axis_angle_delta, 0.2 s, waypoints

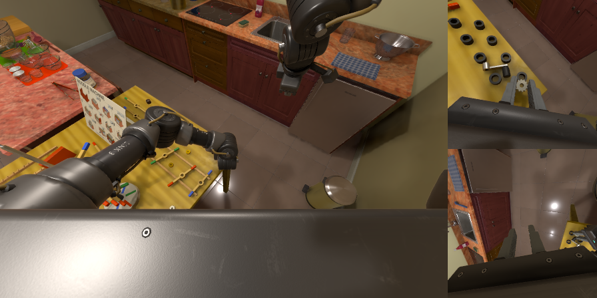R 547 -223 419, 41 -29 -86, -81 32 -49, 26. L 522 -4 54, 70 4 -72, 8 -100 1, 23. Base. Head 0 60. Camera 117 -1 753, 50 0 -87, 0 -100 0

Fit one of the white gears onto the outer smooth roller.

right position: 0.0 0.1 0.0
left position: 0.5 2.1 5.2; rotation: -0.60 0.79 0.12 3.7; gripper: 0.0
base: 0.0 0.0 0.0
head: 0.1 0.0
